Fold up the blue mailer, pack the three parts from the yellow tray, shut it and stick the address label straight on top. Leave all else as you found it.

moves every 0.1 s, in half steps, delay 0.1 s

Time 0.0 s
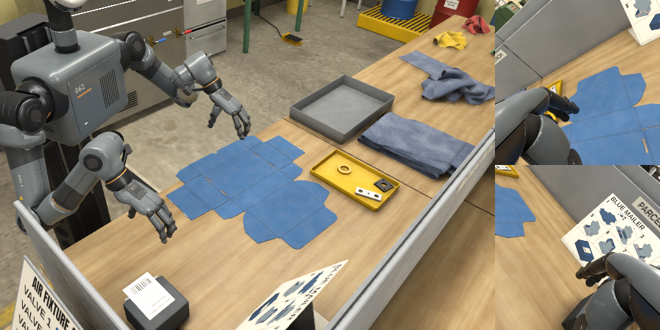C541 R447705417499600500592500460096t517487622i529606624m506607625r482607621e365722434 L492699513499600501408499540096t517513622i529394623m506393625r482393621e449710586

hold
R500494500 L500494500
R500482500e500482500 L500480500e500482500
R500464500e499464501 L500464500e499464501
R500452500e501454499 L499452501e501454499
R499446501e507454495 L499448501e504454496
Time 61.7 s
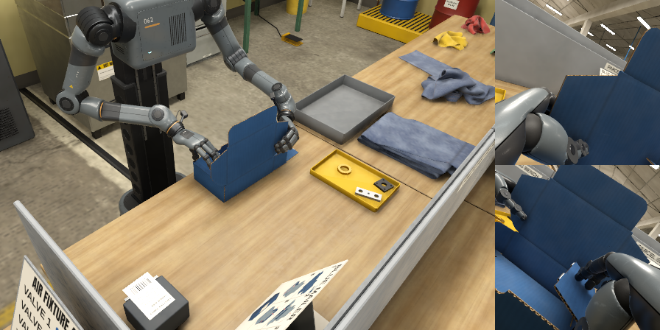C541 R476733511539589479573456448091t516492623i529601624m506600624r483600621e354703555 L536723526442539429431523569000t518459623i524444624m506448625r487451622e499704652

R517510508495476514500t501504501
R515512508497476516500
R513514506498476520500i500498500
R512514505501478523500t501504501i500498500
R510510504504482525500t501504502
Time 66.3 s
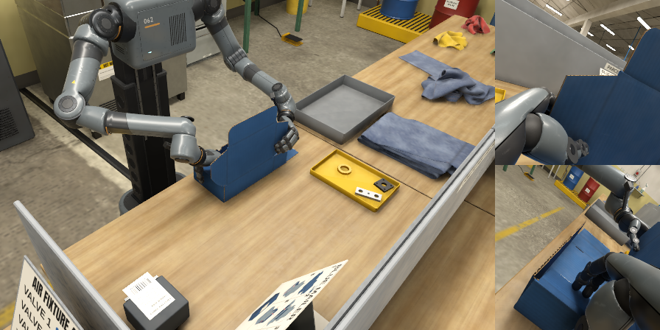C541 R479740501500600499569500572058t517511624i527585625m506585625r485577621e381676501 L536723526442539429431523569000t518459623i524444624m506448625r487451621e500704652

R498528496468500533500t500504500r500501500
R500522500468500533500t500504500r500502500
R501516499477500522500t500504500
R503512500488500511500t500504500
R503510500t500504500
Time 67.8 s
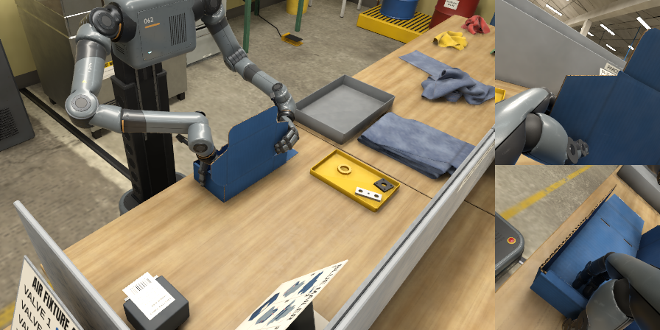C541 R477746500482596480567527569043t517526624i527585625m506586624r485578621e387675500 L536723526442539429431523569000t518459623i524444624m506448625r487451622e500704652

R500504497506500497500t500503500
R501506496507500495500t500503500
R501506496507502495500t500503500r500500501
R498504496507502493500t500503500r500500501
R498504496508500491500t500504500
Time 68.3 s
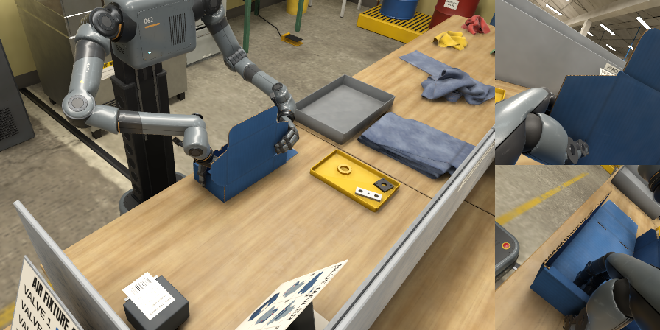C541 R477746500487598486568520570038t517531624i527586625m506586624r484580621e385675501 L536723526442539429431523569000t518459623i524444624m506448625r487451622e500704652

R498506496510500492500r500499499
R500506494510500492500t500504500
R501504496510500492500t500504498i500497500m500498500
R500504497510500492500t501515494i499490499m500495499
R500504497508500494500t503524489i499484499m500492499r500496500
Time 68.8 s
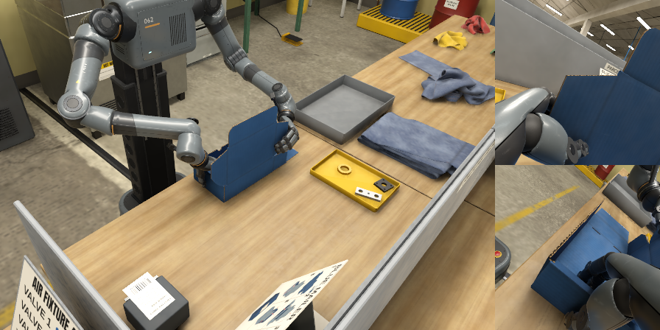C541 R476746499495600495569507572031t517536623i527584625m506584624r484580621e382676501 L536723526442539429431523569000t518459623i524444624m506448625r487451622e500704652

R501502499505500494500t503524489i499485499m500492499r500495500
Rt503522490i499486498m500493499
Ri499486498r500496500
Ri499486498
Rt503522490i499486498r500496499
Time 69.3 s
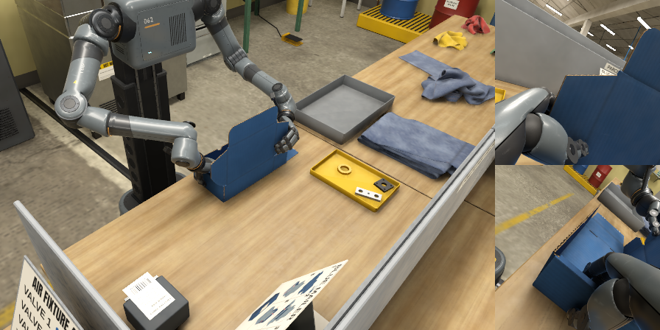C541 R476746499498600497570503572022t517540621i526579625m506579624r485577621e380677502 L536723526442539429431523569000t518459623i524444624m506448625r487451622e500704652

Rm500495499
Rt503522490
Rt504522490m500496499r500497500
R510502504496500504500i499488497m500496499
R513502506489500512500i499488498r500497500
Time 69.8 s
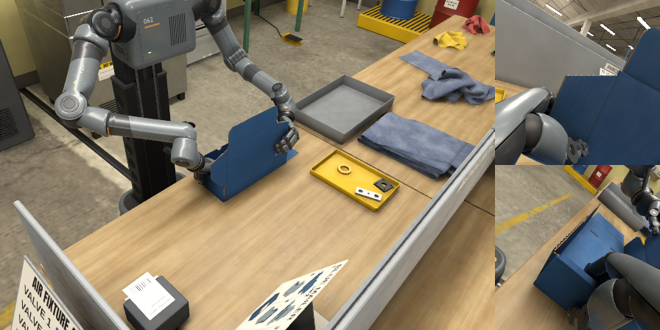C541 R475747498497600497570504572017t517542621i526576624m506576623r485574620e381676502 L536723526442539429431523569000t518459623i524444624m506448625r487451622e500704652

R513502509482500516500m500496500
R515502508480500519500r500499500
R515502508481500518500t504522490r500501500 Lt500476489i499518492m500510495
R513504506482500516500t504523489
R512504505486500512500m500498500
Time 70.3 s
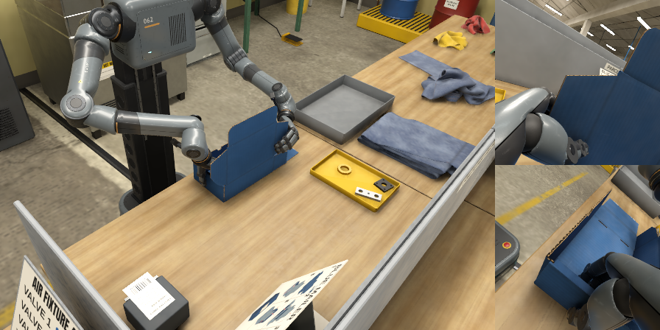C541 R476746499483597482568525569017t517540622i526574624m506574623r485573620e387675500 L536723526442539429431523569000t518459623i524444624m506448625r487451622e500704652

Rt504525489i500491499r500498500
Ri500491499
hold
R509506502t504525488m500499500r500502500
R507506501506500497500
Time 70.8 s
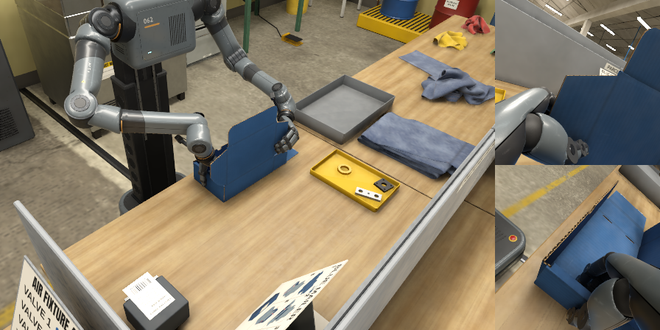C541 R476746499480596479567530568018t517540623i526574624m506574623r485573621e388675500 L536723526442539429431523569000t518459623i524444624m506448625r487451622e500704652

R506504500515498487500
R504504498523500478500i500491499m500498500r500498500
R504502498526500475500t503524488m500498499r500497500
R506502500527500473500t503523489i500490498
R507500501527500473500t503523490i500488498m500495499r500497500
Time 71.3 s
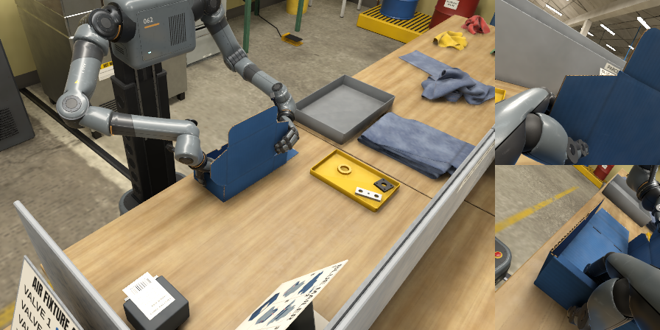C541 R475747498498600498570503572015t517543622i526574624m506574623r485573621e380677502 L536723526442539429431523569000t518459623i524444624m506448625r487451622e500704652

R507500501526500475500r500496499
R510500501524500476500i500489498
R510500504516500482500r500499500
R512498505508500491500t502520491i500491498
Rt502519491i500491498
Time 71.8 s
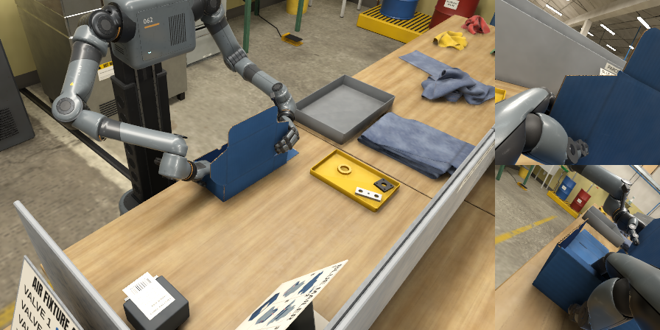C541 R475747498515598514568480570009t517546621i526572624m506572623r485571621e377680505 L536723526442539429431523569000t518459623i524444624m506448625r487451622e500704652

hold
hold
R516500509492500509500
R517500510482500516500t502518491i500491497
R517500510478498521500e513478482
R517500510477498522500i500491498r500501500
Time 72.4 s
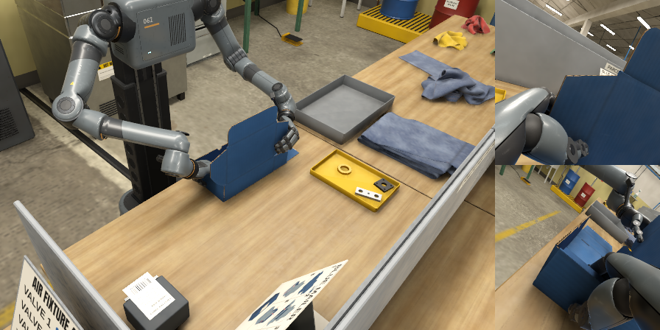C541 R475747498504600504570494572009t517545622i526571624m506571623r485571621e379677502 L536723526442539429431523569000t518459623i524444624m506448625r487451622e500704652

R517502510477500522500i500492498
R516502512477500522500i500492498
R517504510477500522500i500492499r500499500
R516506509477500522500i500493499
R515506508480498519500t502521490i500494499
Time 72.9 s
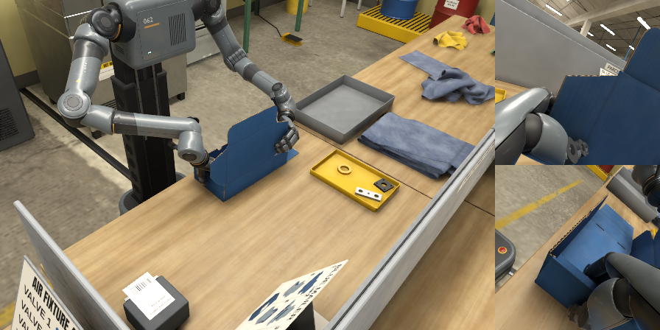C541 R476746499483597483568524569010t517543622i526570623m506570623r485571621e386674500 L536723527442539429431523569000t517459623i524444624m506448625r487451622e500704652

R513506506484498515500i500494499r500501500
R512506505489500509500i500494499r500502500
Rt502523489i500494499
Ri500494499r500499500 Lm500509495r501507496
Ri501494500r500497499
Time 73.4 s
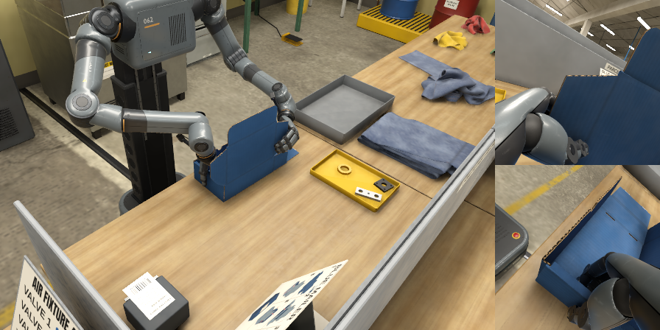C541 R476746499477594476566533567011t517543623i526570623m506570623r485572621e389674499 L536723527442539429431523569000t517459623i524444624m506448625r487451622e500704652

R510506504500498500500
R509506502508498491500i501494499r500501500
R507506501518500484500i501494499r500501501
R506504500522500479500
R506504500523498478500t502522489i501495499
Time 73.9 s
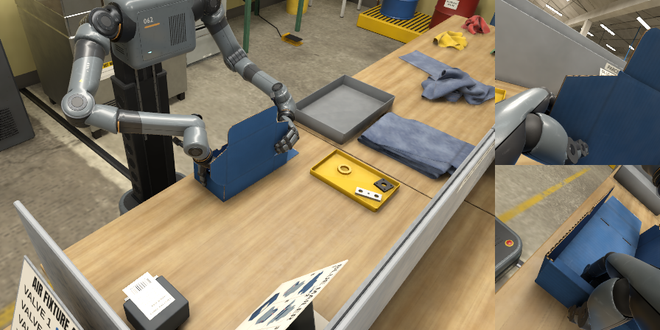C541 R476746499487598487569519570010t517543622i526570623m506570623r485571621e384675500 L536723526442539429431523569000t518459623i524444624m506448625r487451621e500704652

R507504501523498478500t502524489i500492499m500497499r500496499
R507502501523500478500t501522490i500491499
R509500502522500479500i500491499
R510500501517500481500i500491498r500499500
R513500504511500488500t502519491i500492498
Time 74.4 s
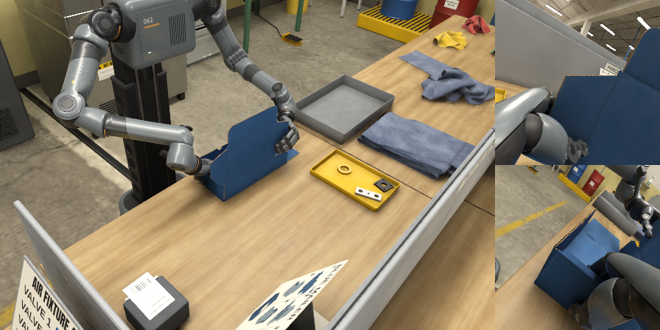C541 R475747498506600505570492571006t516547621i526569624m506569622r485568620e378677502 L536723526442539429431523569000t517459623i524444624m506448625r487451621e500704652

Ri501492498
Ri501492498
Rt502518492i501493498
R515500508497500497500t501516493i501493498r500501500
R515502508482502487500t501514494i501494498
R515504508468504476500t501513495i501495499m500499500
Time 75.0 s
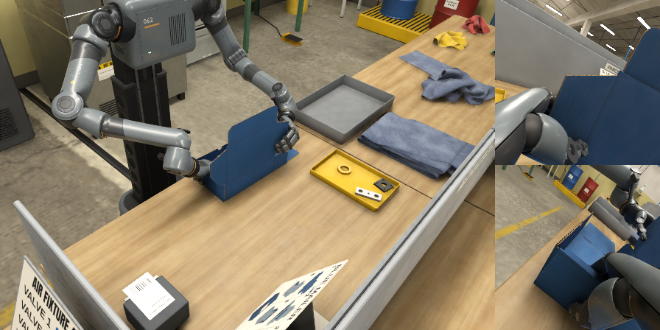C541 R475747498509600504570491571006t516546622i526568624m506569622r485569620e376677503 L536723526442539429431523569000t517459623i524444624m506448625r487451621e500704652

R512504508462504468500t501512495i501496499r500499500
R512506508461504465500i501497499m499500500e437500521
R509508508466500461500t500513495i501497500
R509510508472494456500i501498500r500501500
R509512508481490458500t499512495i501498500
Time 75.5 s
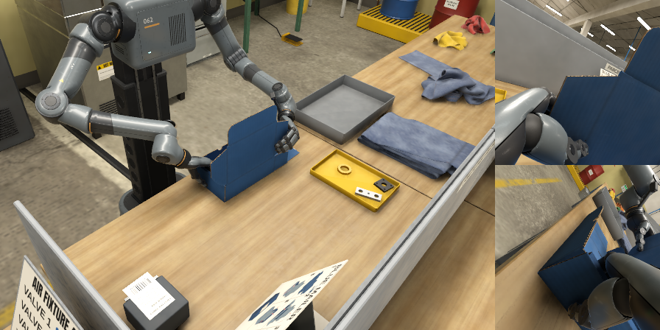C541 R475747498538589473569493572007t517545622i525568624m506569623r485569621e360678509 L536723527442539429431523569000t517459623i524444624m506448625r487451621e500704652

R509512508486492465500t498513494i501497499m500501501
R507520507489494479500i501498499r500499500
R503526508t502520491i500498499
R503532508493494493500i500499500
R505534510492494490500r500501500
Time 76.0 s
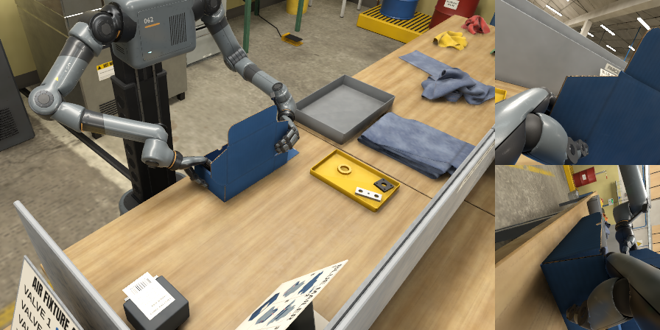C541 R476746497553578468565487575009t518543623i525566623m506570623r485569620e358677510 L536723527442539429431523569000t517459623i524444624m506448625r487451621e500704652

R503536511 Lt500477489r501508495
hold
R501538511500500494500r500499500 L497522489
hold
Rt499519492
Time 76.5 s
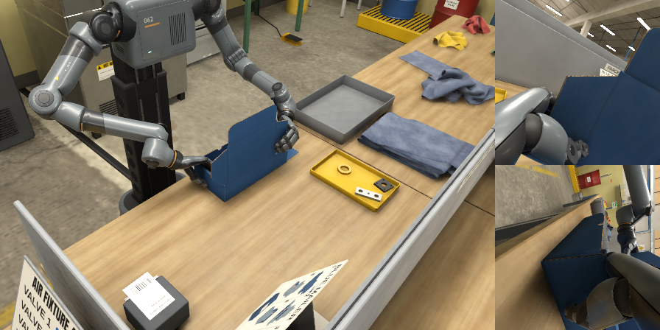C541 R477745497554577466564489576009t521543623i525566623m506570623r485569620e358677510 L536723527442539429431523569000t517459623i524445624m506448625r487452621e499704652

R502538510501500493500t500522489i500497499m500499499 L497522492
R502530507504502498500t501526487i500494499m500497499r500501500 L501522496
R503522506506504505500t501527486 L504522498
R504514504505502510500t502527487i499492498m500497500r500497500 L509522502t500476489r501506496
R509506502502500513500t504526487i499491497m500497499 L510522504
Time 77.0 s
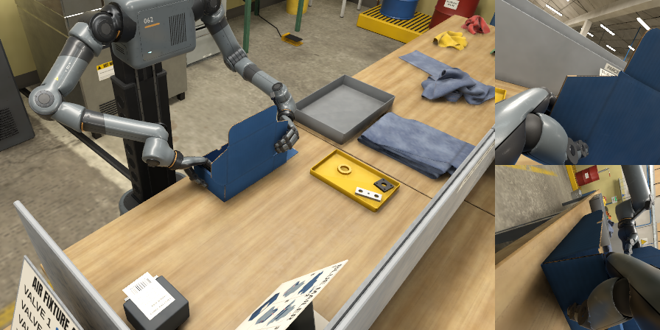C541 R475746497547582469568489573006t516546622i525567624m506569623r485569621e358678510 L536723527441539429431523569000t517460623i524445624m506448625r487452621e500704652

R510504501507500520500t505525488i499489497m500496499
R510506501513502528500m500495499r500496499 L507522504504500501500
R511506499517504537500i499488497r500495499
R511510499519506542500 L506522505r500505497
R511512499518506540500i499487496 L507522504
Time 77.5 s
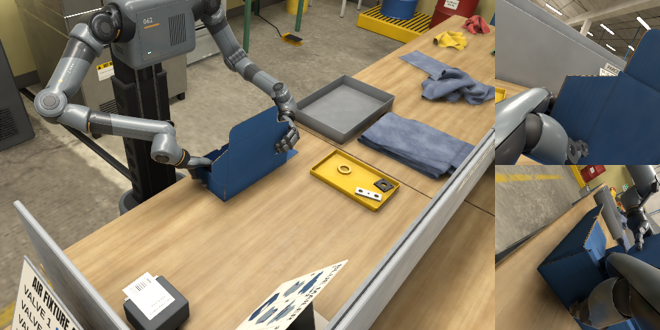C541 R476746497524594477571499570004t516549622i526569624m506569623r485569621e368676505 L536723527441539429431523569000t517459623i524445624m506448625r487452620e500704652

R511514499514504535500
R508516500510502522500
hold
hold
R500514503494500492500
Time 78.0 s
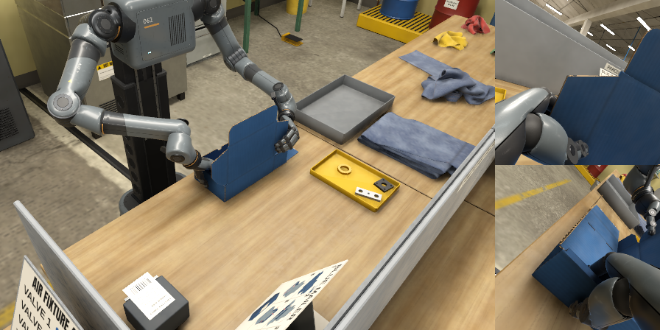C541 R476746496507599485572506569004t516548622i525568624m506569623r485568621e375676502 L536723527441539429431523569000t517459623i524445624m506448625r487451620e500704652

R497512503488500481500t505522489m500496499
R497510503485500475500
R497510503483498471500t506520490i499488497 L507522504
R497510506479496467500
R497512506474496463500
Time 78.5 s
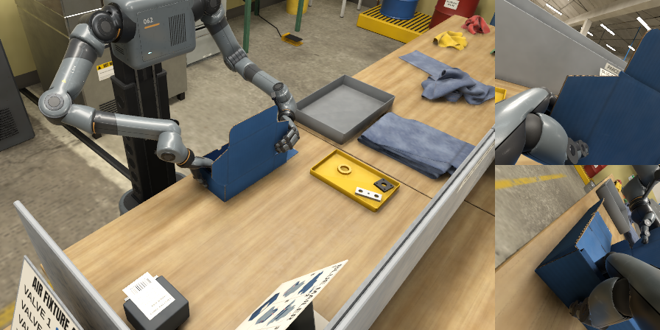C541 R476747496528592473572499570004t517549622i526569624m506570624r485570621e363677507 L536723527441539429431522569000t517459623i524445624m506448625r487451620e500704652

R499512504477496466500
R499512504479496473500t505519491i499489497r500494498 Lr500504498
R500516503485498484500
R499522504490498491500
R499526504t501522489i499492498m500497499r500496499
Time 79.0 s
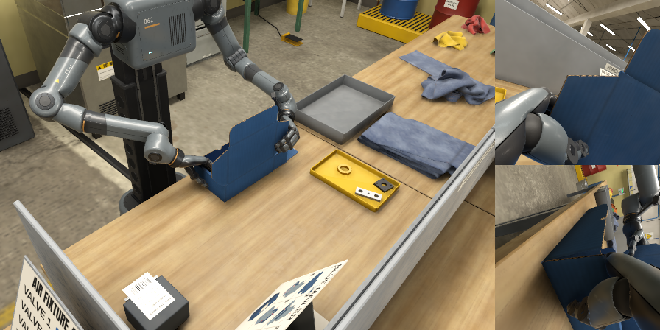C541 R476746496547579461570494571004t520547622i525568624m506569623r485569621e357680512 L536723527441539429431523569000t517459623i524445624m506448625r487451620e500704652

R499528504
hold
R499528504491496492500
hold
hold
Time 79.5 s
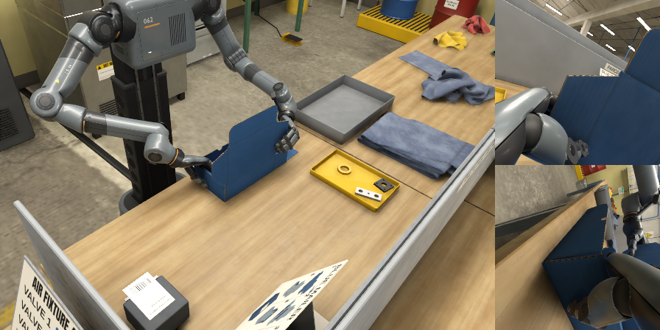C541 R476746496546580461570494571004t519548622i525568624m506569623r485569621e357680512 L536723527441539429431523569000t517459623i524445624m506448625r487451620e500704652

R500524506494496495500t501516492i500494498m500497499r500497499 L509518502507500504500t500482492i499514494m500507496r500503498
R502520507499496499500t500506498i500498500m500499500r500499500 L510516501510502509500t500494498i500505498m500502499r500501499
R505516507501496501500t500499500i500501500m500501500r500501500 L513512501511502512500t500501500i500499500m500499500r500499500
R506512508503496503500t501499500i500501500 L511508499509502514500t500501500i500498500m500499500r500499500
R506506508504496504500t501499500i500502500m500502500r500502500 L511504499509502514500t499501500i500498500m500498500r500499500
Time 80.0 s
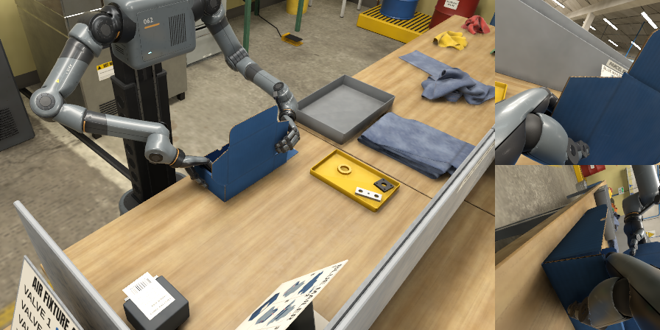C541 R476747497544583464570494571007t517545623i526569624m506570624r485570621e359678510 L537723527438538432431515571000t518462623i524444624m506446625r487449621e502703652

R507498507506498508500t501499499i500503500m500503500r500503500 L510500501509500511500t499501500i500498500m500498500r500498500
R507488507511500512500t501499499i500503500m500503500r500503500 L509496502507498507500t499505499i501494500m500493499r500496500
R505474507515502516500t501498499i500501500m500501500r500501500 L513494509507496504500t499513499i501489500m500489499r499484500
R500450508522508526500t500499500i500499500m500498500r500498500 L536496535509494502500t499517500i501485500m500488499r498480500
R499428510527518535500i500497500m500496500r500496500 L560498559511492502500t500517500i501484500m500484500r498480500
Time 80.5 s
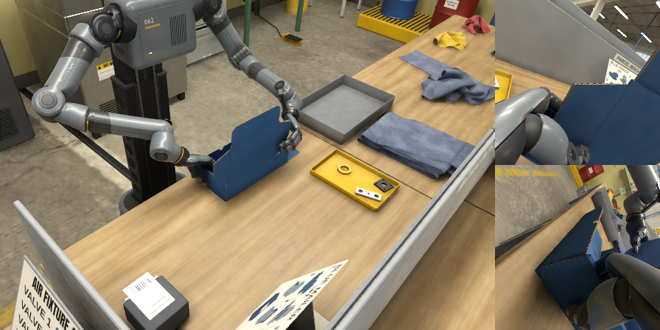C541 R476743498533591474571494570013t519543622i526572624m506573624r485573621e363674505 L540722528436539433429505570018t517470623i525434624m506437624r486438621e505700655

R499424513530524538500t499493501r500495500 L571498570511494499500t500510501i501491501m500487501r499488500
R497436516531530534500t499487501i500498501m500497501r500496500 L570500566510496498500i500496500
R497456519531536525500t499487501i500498501m500497501 L556504551510504492500m500497500
R500474521529540518500i500497501 L541506538511512485500
R504486528529548513500t499496500i500497500m500498500 L535506529513522477500
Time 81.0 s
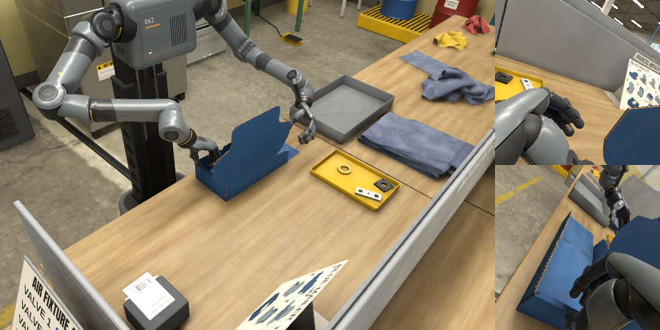C541 R474726503501600500590499544021t517530623i525568625m506567625r486567621e367669501 L557722545439549438429501570045t517484624i526423624m506423625r485423621e511695661

R512490535527554509500 L534512528517532472500
R515492540524556506500 L532512524518538468500
R516494542520554505500t500499500 L528514520517544464500
R515498540517552502500 L523514516519546461500
R512500538510548501500 L520514513519546461500
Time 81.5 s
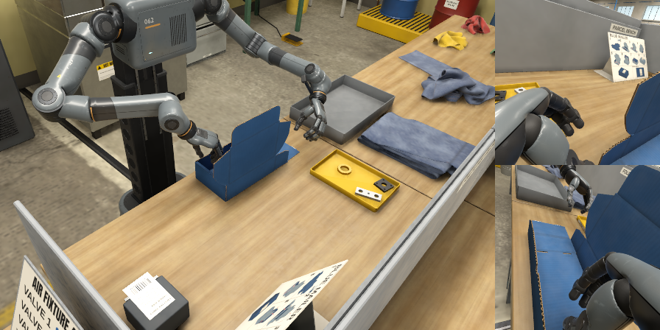C541 R477723513501598520600499500022t517528623i525566625m506566624r486567621e364675505 L564725552440573466456506590045t517484624i526423624m506422624r485423621e523686654

R512502540506546500500 L518514513519548461500
R515506543503546500500 L515514511518548462500
R518510549500550500500 L515516511517548461500
R521514551500554500500 L513516509517548461500
R519518547500550500500 L512516511518546462500
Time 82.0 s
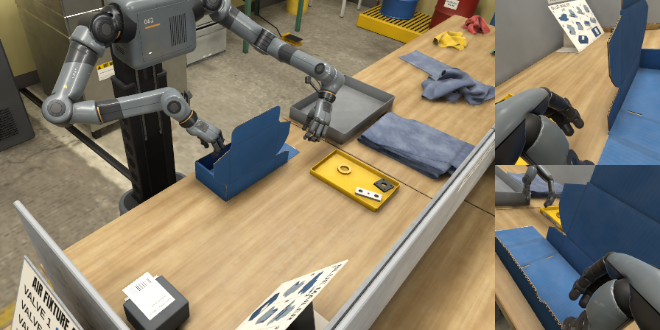C541 R481724524511597522590500456022t517527623i525566625m506566624r486567621e366691518 L568729556464593502501498600045t517484624i526423624m506422624r485423621e530678645

R515524540499542499500 L511516512517548461500
R511538524497524500500 L509518511515546462500
R508552510 L509518511517544464500
R506560500 L510516509514538470500
R503558497500500500500 L509514508510528477500
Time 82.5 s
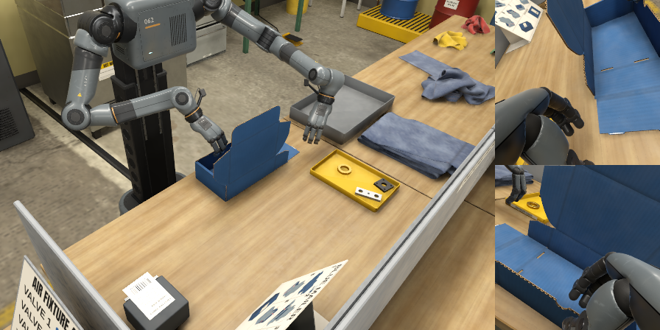C541 R484734531516597518576500435022t517527623i525566625m506566624r486567621e369700528 L572733560504597525538476589045t517484624i526423624m506422624r485423621e533675641

R503538500 L505510507506516487500
hold
hold
hold
hold
